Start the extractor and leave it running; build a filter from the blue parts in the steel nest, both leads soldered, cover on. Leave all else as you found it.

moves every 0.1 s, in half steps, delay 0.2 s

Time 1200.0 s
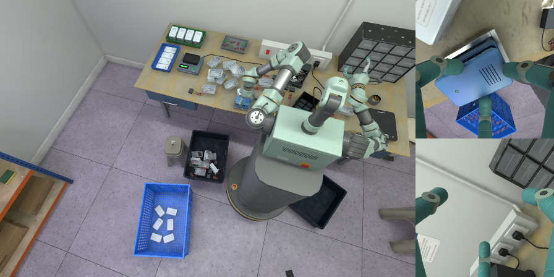C565 R719733469536502593494600500100t500442647i550529646m449529647e731769365 L565797458503600502597497478055t500532639i533482639m468482639e610687446

L497500499
L497502499
L499508498500502500500
L499512498
L499514498t500495498i479505492
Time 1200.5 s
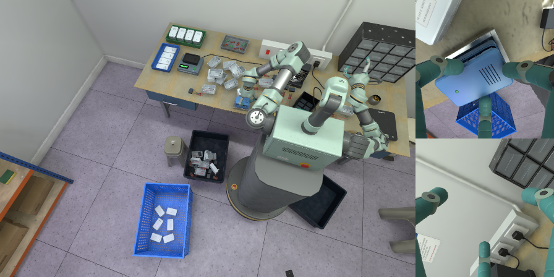C565 R719733469536502593494600500100t500442647i550529646m449529647e731769365 L565797458503600502597497478055t500532639i533482639m468482639e610687446

L497514499
L497512499m520505492
L497510499i478506491
hold
Li479505492
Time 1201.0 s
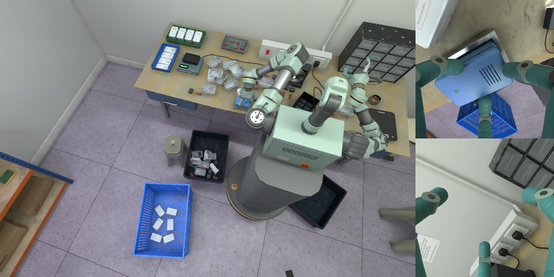C565 R719733469536502593494600500100t500442647i550529646m449529647e731769365 L565800458503600502597497477055t500532639i533482639m468482639e610690447

hold
hold
hold
hold
hold
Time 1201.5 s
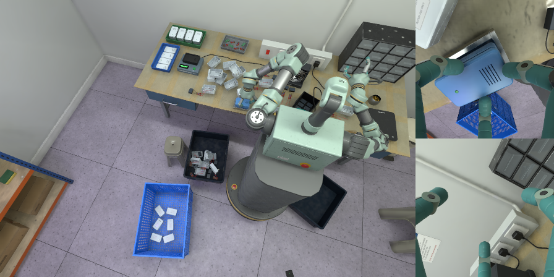C565 R719733469536502593494600500100t500442647i550529646m449529647e731769365 L565800458503600502597498477055t500532639i533482639m468482639e610690448

hold
hold
hold
hold
hold
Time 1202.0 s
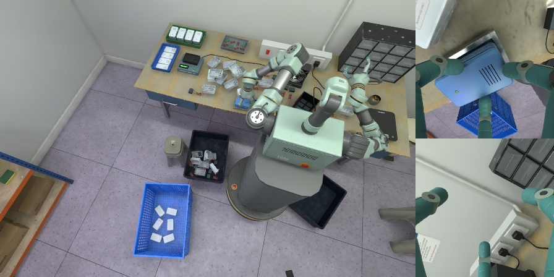C565 R719733469536502593494600500100t500442647i550529646m449529647e731769365 L565800458503600502597498477055t500532639i533482639m468482639e610690448

hold
Li478505491
hold
hold
hold
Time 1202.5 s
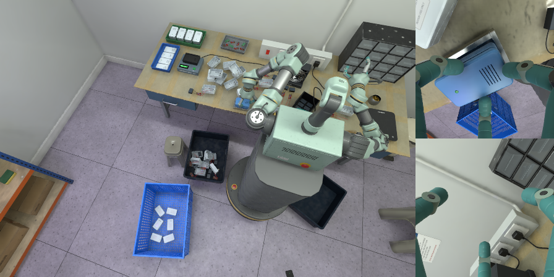C565 R719733469536502593494600500100t500442647i550529646m449529647e731769365 L565800458503600502597498477055t500532639i533482639m468482639e610690448

hold
hold
hold
hold
hold
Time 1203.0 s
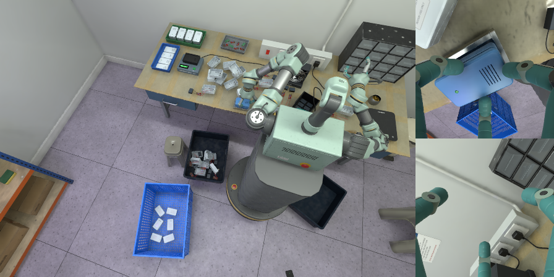C565 R719733469536502593494600500100t500442647i550529646m449529647e731769365 L565800458503600502597498477055t500532639i533482639m468482639e610690448

L497504499
L497506499
L497510499
L497514499
L497518499
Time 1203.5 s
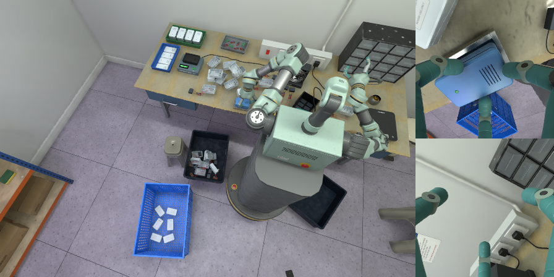C565 R719733469536502593494600500100t500442647i550529646m449529647e731769365 L565800458503600502597498477055t500532638i533482639m468482639e610690448

L497520499
L499522498t500491496i482509493m518510494
L497522499
hold
L497518499
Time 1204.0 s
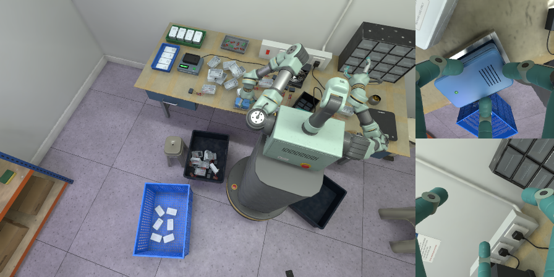C565 R719733468536502593494600500100t500442647i550529646m449529647e731769365 L565801458503600502597498477055t500532637i533482639m468483638e610691448

L499510498
L499504498
L499500498
L499498498
L499496498
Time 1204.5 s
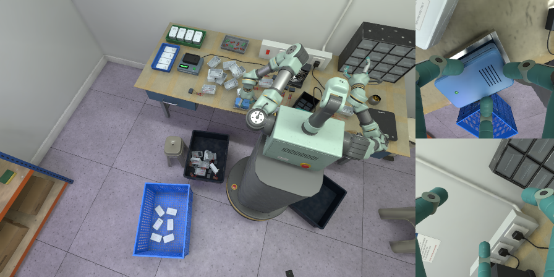C565 R719733469536502593494600500100t500442647i550529646m449529647e731769366 L565801458503600502597497477055t500533637i533482639m468484639e610691448

hold
hold
hold
hold
hold
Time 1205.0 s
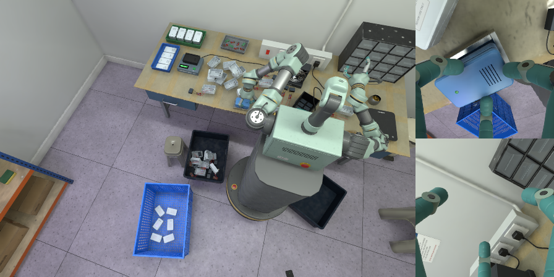C565 R719733469536502593494600500100t500442647i550529646m449529647e731769365 L565801458503600502597497477054t500532638i533483639m468484639e610690448

hold
hold
hold
hold
hold
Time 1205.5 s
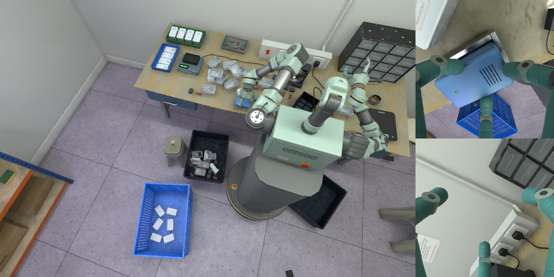C565 R719733469536502593494600500100t500442647i550529646m449529647e731769365 L565800458503600502597497477054t500533638i533483639m468485639e610690448

hold
hold
hold
hold
hold
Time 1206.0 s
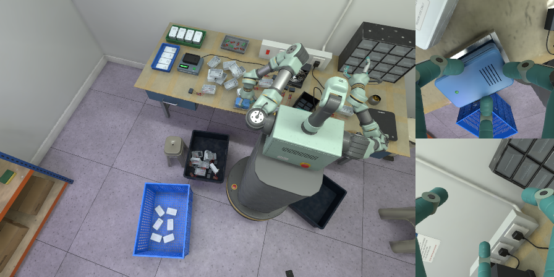C565 R719733469536502593494600500100t500442647i550529646m449529647e731769365 L565800458503600502597498477054t500533638i533483639m468485639e610690448

hold
hold
hold
hold
hold
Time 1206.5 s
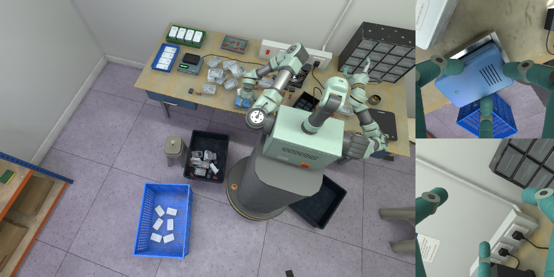C565 R719733469536502593494600500100t500442647i550529646m449529647e731769365 L565800458503600502597498477054t500533638i533483639m468485639e610690448

hold
hold
hold
hold
L497496499
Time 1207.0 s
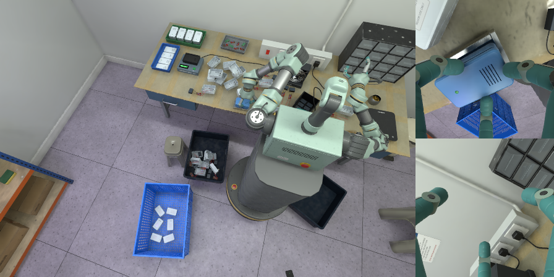C565 R719733469536502593494600500100t500442647i550529646m449529647e731769365 L565800458503600502597497477054t500533638i533483639m468485639e610690448

L497494499
L497492499
hold
hold
hold
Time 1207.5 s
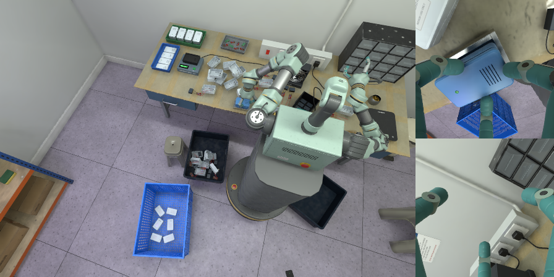C565 R719733469536502593494600500100t500442647i550529646m449529647e731769365 L565800458503600502597497477054t500533638i533483639m468485639e610690447

hold
hold
hold
hold
hold
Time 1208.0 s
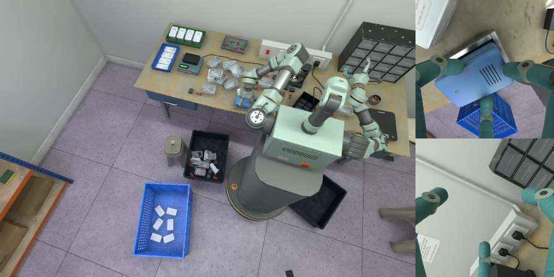C565 R719733469536502593494600500100t500442647i550529646m449529647e731769365 L565800458503600502597497477054t500533638i533483639m468485639e610690447

hold
hold
Lt500490495m518507493
hold
hold
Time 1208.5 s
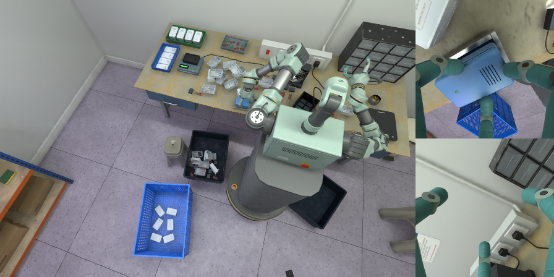C565 R719733469536502593494600500100t500442647i550529646m449529647e731769365 L565800458503600502597497477054t500533638i533483639m468485639e610690447

hold
hold
hold
L499500496
L499502496
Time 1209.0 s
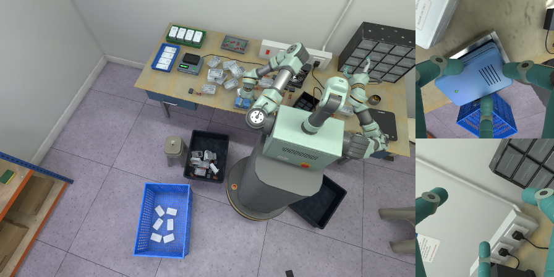C565 R719733469536502593494600500100t500442647i550529646m449529647e731769365 L565800458503600502597497477054t500532638i533482639m468485639e610690447

L499506496
hold
L497504499
L497504499
hold
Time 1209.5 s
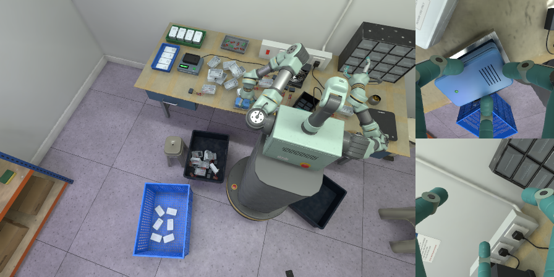C565 R719733469536502593494600500100t500442647i550529646m449529647e731769365 L565800458503600502597498477054t500532638i533483639m468485639e610690447

hold
hold
Lm518505493
Lt500494498i488505497m511503497
L497500499t500499500i498501500m502501500
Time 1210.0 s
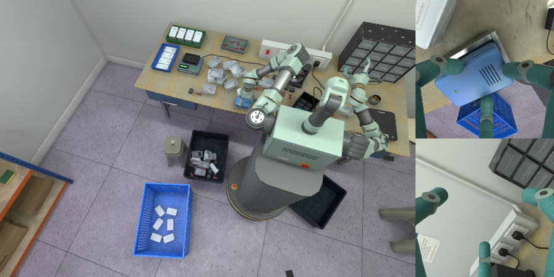C565 R719733469536502593494600500100t500442647i550529646m449529647e731769365 L565800458502600502597498477054t500532638i533483639m468485639e611690447

L497498499t500501502i501499502m499500502
L497494499t500503504i502499504m498499504
L497492499i504498505m496498506
L499490498t500508508i506496506m494496507
L499490498t500512506i507495504m492493505
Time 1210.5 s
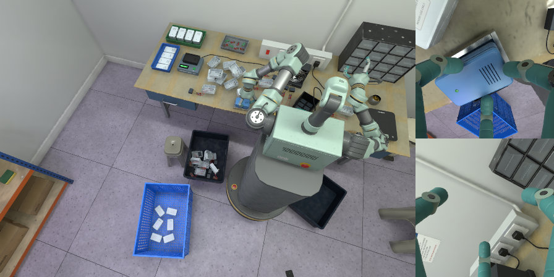C565 R719733469536502593494600500100t500442647i550529646m449529647e731769365 L565800458503600502597498477057t500534641i535482642m467485641e610690447

L499490496i504496502m495494502
L497486497t500507500
L497476497
L492460501m499499500
L483438506
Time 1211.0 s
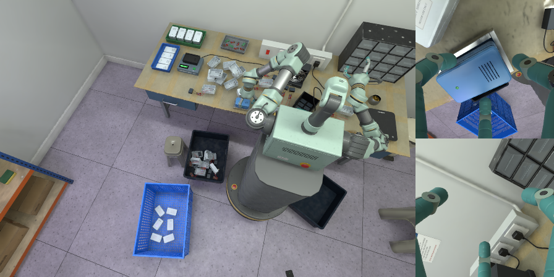C565 R719733469536502593494600500100t500442647i550529646m449529647e731769365 L565798458503600502597498477079t500547647i541477647m459477647e610688447

L473418512
L462402519m500499500
L458400520
L460408517
L466426513
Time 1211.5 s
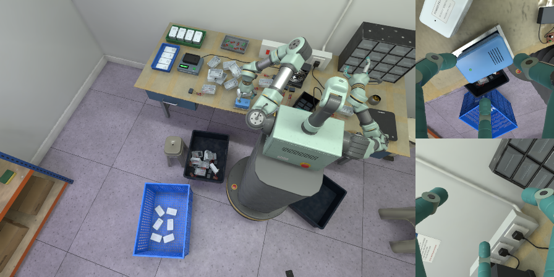C565 R719733469536502593494600500100t500442647i550529646m449529647e731769365 L560782461503600502597497477079t500548647i541476647m459476647e607676443

L477454507
hold
hold
hold
hold
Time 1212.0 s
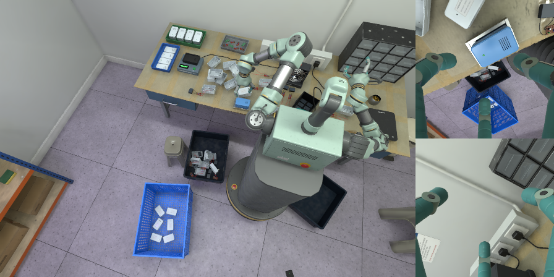C565 R719733469536502593494600500100t500442647i550529646m449529647e731769365 L556773463503600502597497477079t500548647i541476647m459476647e605670441

hold
hold
hold
hold
hold
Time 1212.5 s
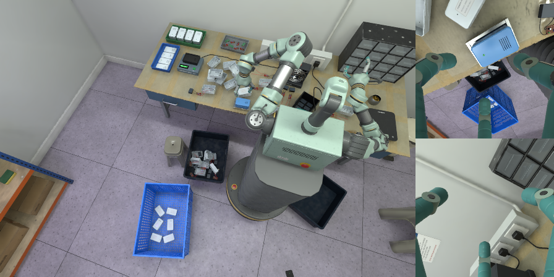C565 R719733469536502593494600500100t500442647i550529646m449529647e731769365 L556773463503600502597497477079t500548647i541476647m459476647e605670441

hold
hold
hold
hold
hold
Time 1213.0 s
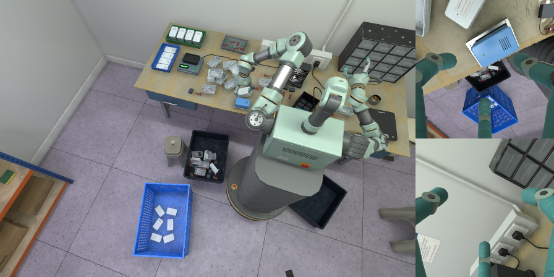C565 R719733469536502593494600500100t500442647i550529646m449529647e731769365 L556773463503600502597497477079t500548647i541476647m459476647e605670441

hold
hold
hold
hold
hold
